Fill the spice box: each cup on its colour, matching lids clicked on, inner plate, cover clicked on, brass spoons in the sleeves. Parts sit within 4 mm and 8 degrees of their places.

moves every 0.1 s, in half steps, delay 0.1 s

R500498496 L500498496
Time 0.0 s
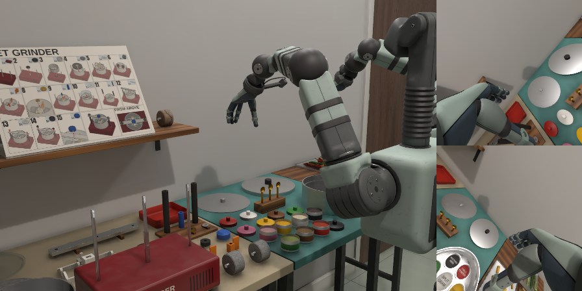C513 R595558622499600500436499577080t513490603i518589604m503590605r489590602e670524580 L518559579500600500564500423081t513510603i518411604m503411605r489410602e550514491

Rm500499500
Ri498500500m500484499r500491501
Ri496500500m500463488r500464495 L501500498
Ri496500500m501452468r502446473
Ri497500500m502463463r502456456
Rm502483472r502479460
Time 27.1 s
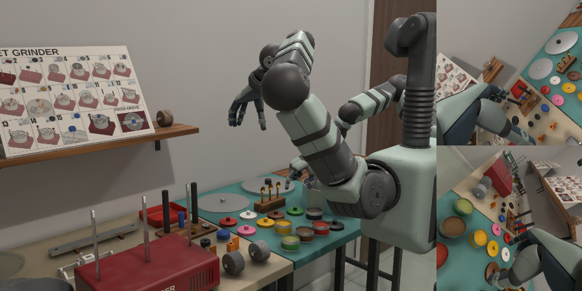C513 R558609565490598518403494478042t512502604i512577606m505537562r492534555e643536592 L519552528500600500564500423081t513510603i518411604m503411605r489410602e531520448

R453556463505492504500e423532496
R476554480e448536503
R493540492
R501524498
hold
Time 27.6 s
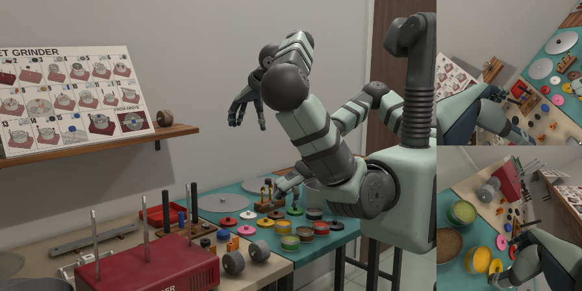C513 R546622557486597522405493471042t512502604i512577606m505537562r492534555e626542590 L519552528500600500564500423081t513510603i518411604m503411605r489410602e531520448

hold
hold
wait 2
R504500500
hold
hold
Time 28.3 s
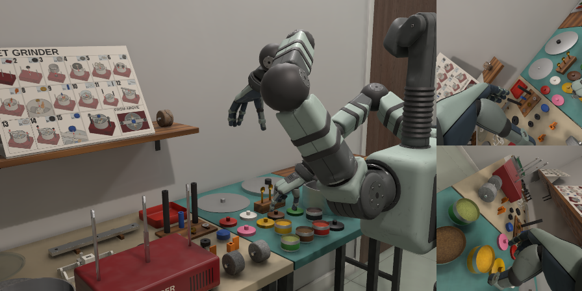C513 R546623557486597522405493471042t512502604i512577606m505537562r492534555e625543590 L519552528500600500564500423081t513510603i518411604m503411605r489410602e531520448

hold
R502498501
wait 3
R503518499
R502536496
R502550496
R501552498
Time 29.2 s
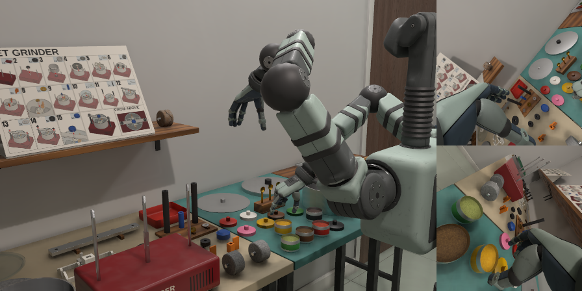C513 R546627557486597522405493471042t512502604i512577606m505537562r492534555e624545591 L519552528500600500564500423081t513510603i518411604m503411605r489410602e531520448

R503544499
R503530499
R503514499
hold
hold
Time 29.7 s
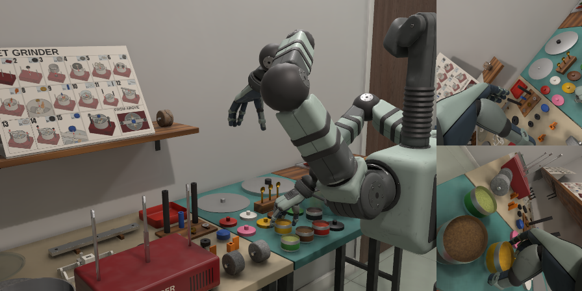C513 R546636557486597522405493471042t512502604i512577606m505537562r492534555e620551593 L519552528500600500564500423081t513510603i518411604m503411605r489410602e531520448

Rt500502500
Rt500505500i500496500
Ri500493500
Rt500505500i500496500
Rt500504500i500497500
Rt500504500i500496500
Rt500499500i500500499
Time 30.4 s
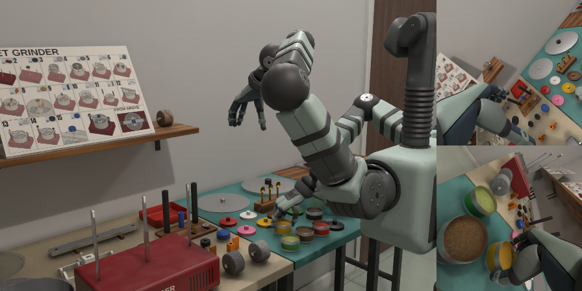C513 R546636557486597522405492471034t512508604i512572606m505537562r492534555e620551593 L519552528500600500564500423081t513510603i518411604m503411605r489410602e531520448

Rt501505500i501494500
Rt501512499i501489499m500500497r500500498
Rt501516499i501485499
Rr500500497
Rt501518498i501483498m500500497
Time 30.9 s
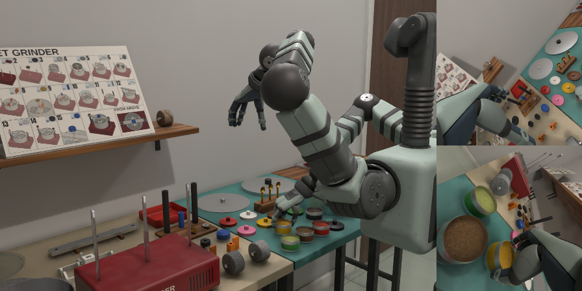C513 R546636557486597522405492471031t513509604i513570605m505537560r492534554e620551593 L519552528500600500564500423081t513510603i518411604m503411605r489410602e531520448

Rr500500498
Rm500500497r500500498
Rm500500497r500500498
R503496499
R503478499m500500498r500500498
R502454501e517476497
R505424504m500501498r500501498e531458494
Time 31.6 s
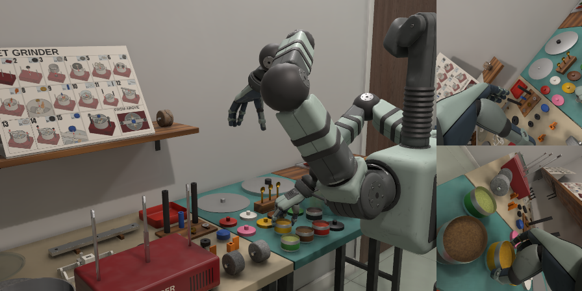C513 R546635557486597522405493471031t513509605i512570605m505537555r492534550e621550592 L519552528500600500564500423081t513510603i518411604m503411605r489410602e531520448

R513406510e545446492
R525404522500506500500e561442492
R535418534500512500500e566454495
R543440541500524500500t500517498r500501499e560464494
R547460546500534500500
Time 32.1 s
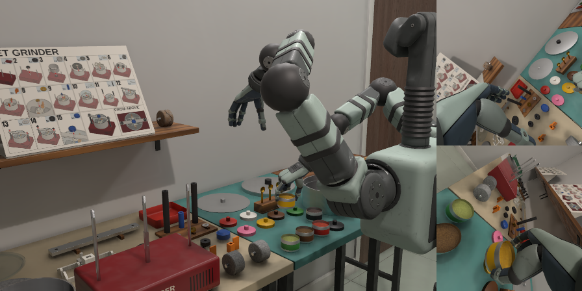C513 R550614561486597522404492474032t513509605i512570605m505538553r492535548e633538591 L519552528500600500564500423081t513510603i518411604m503411605r489410602e531520448

R552478550500538500500
R556486556500538500500
R562494561501538498500
R565498565501538498500
R567500566500540500500
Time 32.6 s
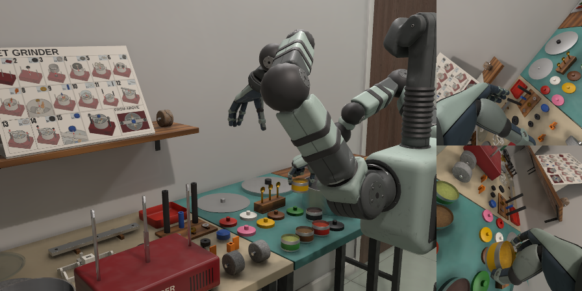C513 R564608575494597525400492506032t512509605i512570605m505538553r492536547e646532589 L519552528500600500564500423081t513510603i518411604m503411605r489410602e531520448

R567498566500540500500e546504505
R567498566501538498500e544506505
R564500567501538498500e540506503
R564500567503538499500e539508502
R565498565502538501500
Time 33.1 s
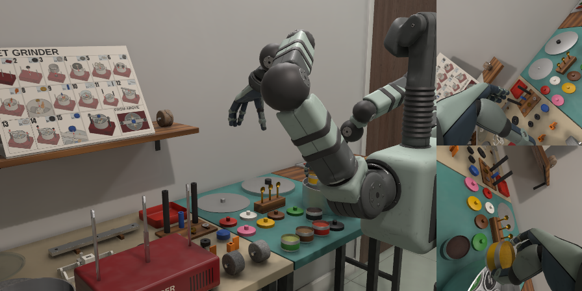C513 R581608593504597525409493540032t512509605i512570605m505538553r492536547e659533590 L519552528500600500564500423081t513510603i518411604m503411605r489410602e531520448

R567498566500540500500
R565498565501540498500
R563500564501540498500
R559500560501538498500
R554502555500538500500e511498496
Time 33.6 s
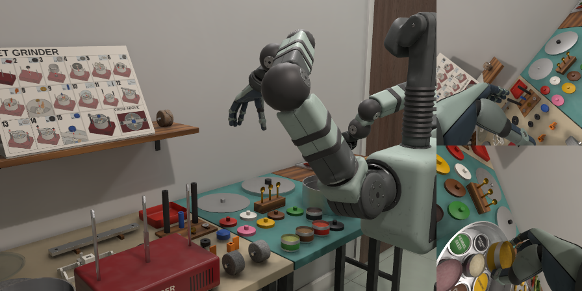C513 R598608610512597523428493569032t512509605i512570605m505538553r492536547e669535590 L519552528500600500564500423081t513510603i518411604m503411605r489410602e531520448

R548504548502536501500e501490492
R543508541503530499500e503500499
R536510536501520498500e511512505
R530516527
R519518517
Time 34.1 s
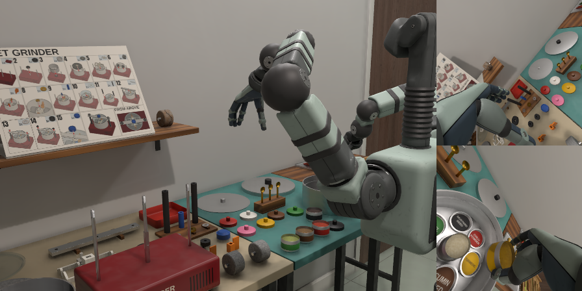C513 R610610622518597519450493586032t512509605i512570605m505538553r492536547e672536590 L519552528500600500564500423081t513510603i518411604m503411605r489410602e531520448

R510512507502500501500
hold
hold
hold
hold
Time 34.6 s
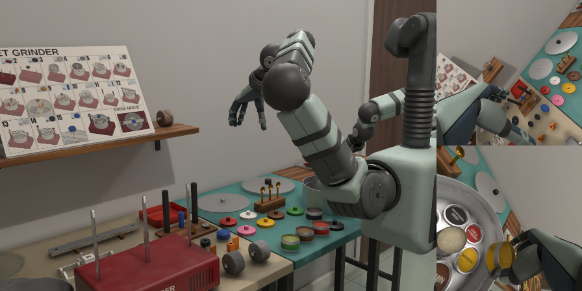C513 R613613625518596519451492587032t512509605i512570605m505538553r492536547e674538591 L519552528500600500564500423081t513510603i518411604m503411605r489410602e531520448

hold
R499498497
R500498496
hold
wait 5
R500516500
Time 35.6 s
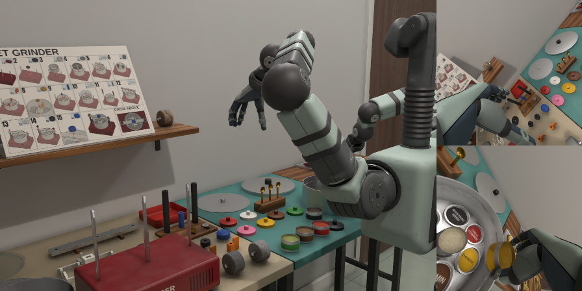C513 R613613625518596519451492587032t512509605i512570605m505538553r492536547e674538591 L519552528500600500564500423081t513510603i518411604m503411605r489410602e531520448

R502536501
R502556501
R503566499
R501564498
R502552496
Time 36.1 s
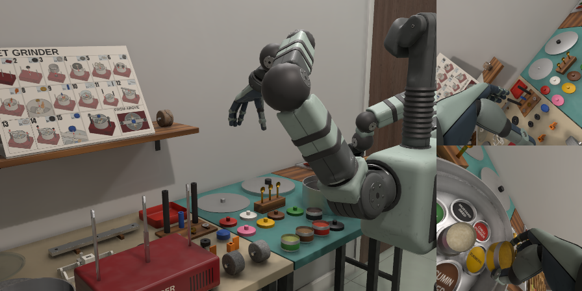C513 R613623625518596519451492587032t512509605i512570605m505538553r492536547e671542594 L519552528500600500564500423081t513510603i518411604m503411605r489410602e531520448

R502536496
R502528496
R501520498
R501518498
hold
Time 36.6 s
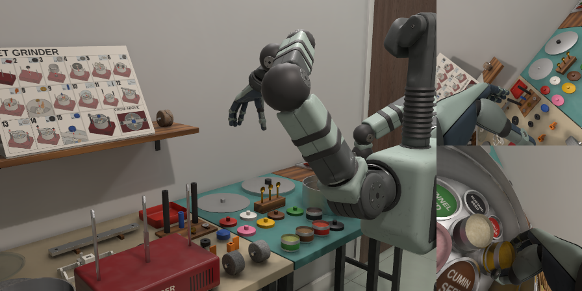C513 R613633625518596519451492587032t512509605i512570605m505538553r492536547e667546598 L519552528500600500564500423081t513510603i518411604m503411605r489410602e531520448

R501502498
Rt502517498r500501500
hold
Rt502513499i501487499
Rt500504500i500496500r500499500
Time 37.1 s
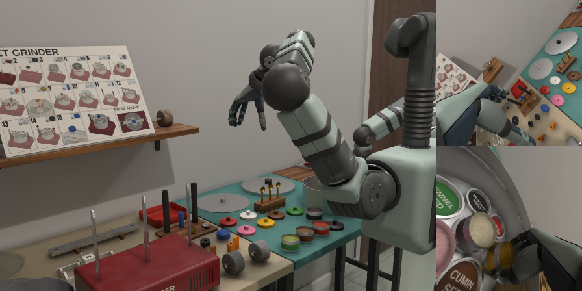C513 R613635625518596519451492587032t512509605i512570605m505538553r492536547e666547598 L519552528500600500564500423081t513510603i518411604m503411605r489410602e531520448

Rt499500500i500501500r500499500
Rt499499500
Ri500501500
Rt500499500
Rt500497500i500503500
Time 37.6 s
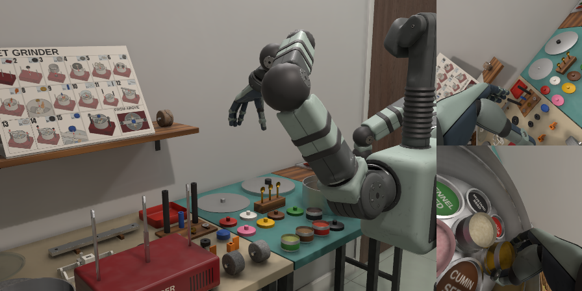C513 R613635625518596519451492587034t512508605i512572605m505538553r492536547e666547598 L519552528500600500564500423081t513510603i518411604m503411605r489410602e531520448

Rt500495500i500504500
Rt500496500
Ri500501500m500499503r500499502
Rt501500500m500500505r500499504
Rm500500505r500499506
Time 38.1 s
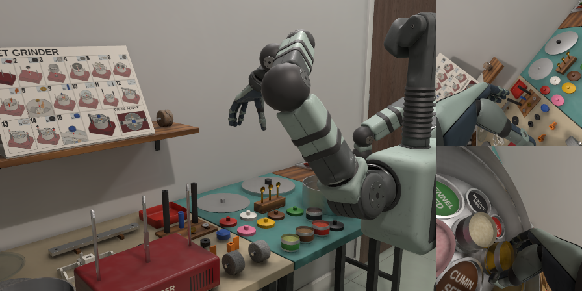C513 R613635625518596519451492587041t511503605i512576605m505538553r492535547e666547598 L519552528500600500564500423081t513510603i518411604m503411605r489410602e531520448

R501494498m500500505
R501476498m500500504r500499504
R499452497m500499504e514482489
R491426487r500500502e509466480
R482410477500504500500t500498500i500502500e494448471
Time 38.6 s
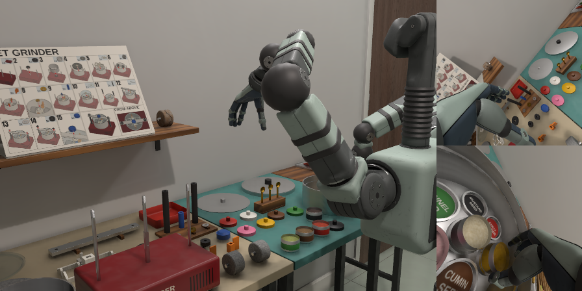C513 R612630625518596519451492587040t512504605i512576605m505537561r492534554e668545597 L519552528500600500564500423081t513510603i518411604m503411605r489410602e531520448

R472424465498516504500r500500501e455428460
R464450457497528507500e417420451
R455476449496536509500e392428447
R449488442495538511500e383444443
R446494436497540512500e385458439
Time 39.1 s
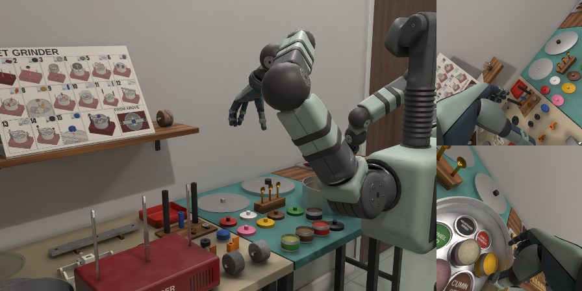C513 R605615616516598514466492594042t512502605i512577605m505536562r492534556e655528586 L519552528500600500564500423081t513510603i518411604m503411605r489410602e531520448

R445496433497538512500e397474442
R446498431495538511500e404482436
R445498433495538511500e415488440
R445498433497538512500
R448500435497538512500
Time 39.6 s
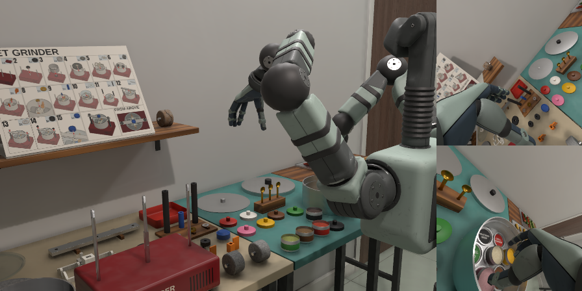C513 R590614599510599506501494600042t512502605i512577605m505536562r492534556e628520570 L519552528500600500564500423081t513510603i518411604m503411605r489410602e531520448

R452504441496538514500e441508451
R456510447495536511500e447510452
R463520455496528509500
R473530463498518505500
R484532477
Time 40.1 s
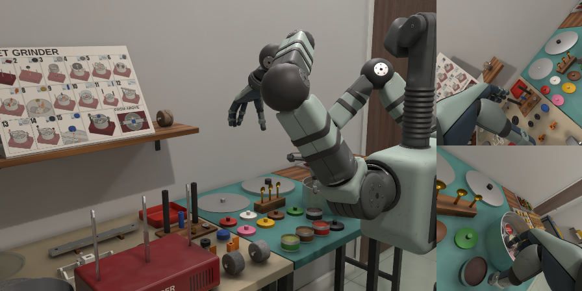C513 R577617584502600501532499595042t512502605i512577605m505536562r492534556e614523558 L519552528500600500564500423081t513510603i518411604m503411605r489410602e531520448

R493530490
R499518497
hold
hold
hold
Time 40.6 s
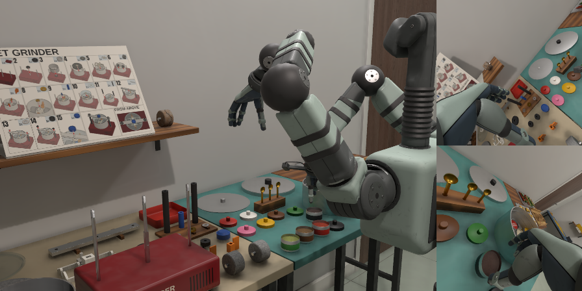C513 R574622581501600500535499594042t512502605i512577605m505536562r492534556e608527558 L519552528500600500564500423081t513510603i518411604m503411605r489410602e531520448

hold
R504500500
R505500502
hold
hold
hold
hold
hold
R503498499
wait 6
R505518498
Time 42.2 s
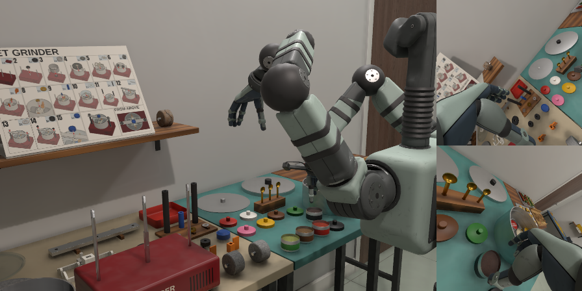C513 R575622581501600500535499594042t512502605i512577605m505536562r492534556e609527558 L519552528500600500564500423081t513510603i518411604m503411605r489410602e531520448

R508538497
R510554498
R509556500
R506546501
R504532500
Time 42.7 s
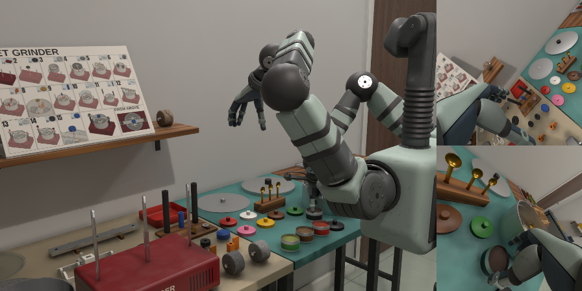C513 R576632581501600500535499594042t512502605i512577605m505536562r492534556e604532560 L519552528500600500564500423081t513510603i518411604m503411605r489410602e531520448

R503516499
hold
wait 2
Rt500502500i500496500
R503498499t500504500i500495500
Ri500495500
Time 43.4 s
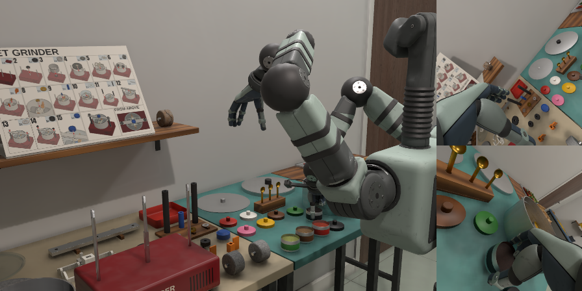C513 R576637581501600500535499594042t512502605i512577605m505536562r492534556e602535561 L519552528500600500564500423081t513510603i518411604m503411605r489410602e531520448

Rt500503500i500495500
Rt500503500i500495500
Rt500503500
Rt500498500i500499500
Rt501504500i501494500r500500499
Rt501511499i501488499m500500498r500500497
Rt501517499i502484498m500500497
hold
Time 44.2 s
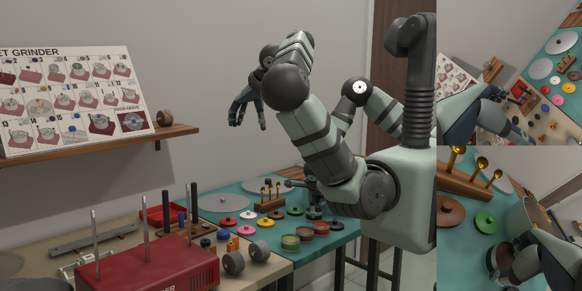C513 R576637581501600500535499594033t513507605i513568605m505536561r492534554e602535561 L519552528500600500564500423081t513510603i518411604m503411605r489410602e531520448

Rt501517498i502483497m500500497r500500498
Rm500500497r500500498
Rr500500498
Ri501484498m500500497r500500498
R502488501
R502472501m500500498r500500498
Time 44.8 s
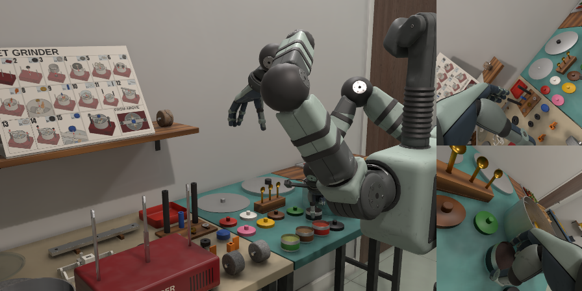C513 R576637581501600500535499594032t513507604i513568605m505536556r492534551e602535561 L519552528500600500564500423081t513510603i518411604m503411605r489410602e531520448

R502446501
R504420502m500501498r500501498
R505402509
R507400523
R511410544500506500500
